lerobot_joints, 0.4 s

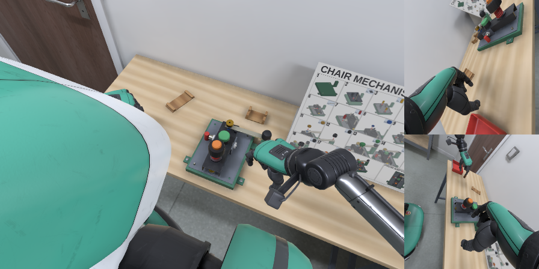R joints 51 84 -68 137 81 -44 -10, 324 -171 1042, 1 1 -100, 51 86 1, 42, tips 15 7 124, 15 86 126, 6 43 74, -10 40 66, -21 39 59. L joints 12 73 -45 107 71 -17 -27, 426 284 897, 26 2 -96, -66 73 -16, 25, tips 15 -19 124, 15 -75 126, 6 -43 74, -10 -40 65, -21 -39 60. Torso joints 398. Base. Camera 9 -166 1664, 49 23 -84, 41 -91 -1
{"right_j1.pos": 51.1, "right_j2.pos": 84.5, "right_j3.pos": -67.8, "right_j4.pos": 136.5, "right_j5.pos": 80.9, "right_j6.pos": -43.6, "right_j7.pos": -9.7, "right_grip.pos": 44, "right_thumb_x.pos": 14.8, "right_thumb_y.pos": 7.2, "right_thumb_z.pos": 124.2, "right_index_x.pos": 14.8, "right_index_y.pos": 86.2, "right_index_z.pos": 125.6, "right_middle_x.pos": 6.4, "right_middle_y.pos": 43.2, "right_middle_z.pos": 74.2, "right_ring_x.pos": -10.2, "right_ring_y.pos": 40.4, "right_ring_z.pos": 65.8, "right_little_x.pos": -20.9, "right_little_y.pos": 38.5, "right_little_z.pos": 59.0, "left_j1.pos": 11.8, "left_j2.pos": 73.1, "left_j3.pos": -45.1, "left_j4.pos": 106.6, "left_j5.pos": 70.8, "left_j6.pos": -17.3, "left_j7.pos": -27.0, "left_grip.pos": 26, "left_thumb_x.pos": 14.8, "left_thumb_y.pos": -19.4, "left_thumb_z.pos": 124.2, "left_index_x.pos": 15.0, "left_index_y.pos": -74.6, "left_index_z.pos": 125.7, "left_middle_x.pos": 6.4, "left_middle_y.pos": -43.3, "left_middle_z.pos": 74.3, "left_ring_x.pos": -9.6, "left_ring_y.pos": -40.3, "left_ring_z.pos": 65.2, "left_little_x.pos": -21.4, "left_little_y.pos": -38.7, "left_little_z.pos": 59.5, "t1.pos": 397.6, "forward.pos": 0.0, "left.pos": 0.0, "turn_left.pos": 0.0}

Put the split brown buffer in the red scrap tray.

{"right_j1.pos": 51.1, "right_j2.pos": 84.4, "right_j3.pos": -67.8, "right_j4.pos": 136.4, "right_j5.pos": 80.9, "right_j6.pos": -43.6, "right_j7.pos": -9.8, "right_grip.pos": 44, "right_thumb_x.pos": 14.7, "right_thumb_y.pos": 7.4, "right_thumb_z.pos": 124.2, "right_index_x.pos": 15.0, "right_index_y.pos": 85.8, "right_index_z.pos": 124.9, "right_middle_x.pos": 6.4, "right_middle_y.pos": 43.2, "right_middle_z.pos": 74.4, "right_ring_x.pos": -10.3, "right_ring_y.pos": 40.2, "right_ring_z.pos": 65.8, "right_little_x.pos": -20.5, "right_little_y.pos": 38.6, "right_little_z.pos": 59.1, "left_j1.pos": 5.7, "left_j2.pos": 61.4, "left_j3.pos": -29.5, "left_j4.pos": 103.9, "left_j5.pos": 41.9, "left_j6.pos": -36.0, "left_j7.pos": 15.0, "left_grip.pos": 24, "left_thumb_x.pos": 14.8, "left_thumb_y.pos": -19.9, "left_thumb_z.pos": 124.2, "left_index_x.pos": 15.0, "left_index_y.pos": -73.6, "left_index_z.pos": 125.7, "left_middle_x.pos": 6.3, "left_middle_y.pos": -43.3, "left_middle_z.pos": 74.6, "left_ring_x.pos": -9.6, "left_ring_y.pos": -40.4, "left_ring_z.pos": 64.9, "left_little_x.pos": -21.2, "left_little_y.pos": -38.7, "left_little_z.pos": 59.6, "t1.pos": 397.7, "forward.pos": 0.1, "left.pos": 0.1, "turn_left.pos": 0.0}
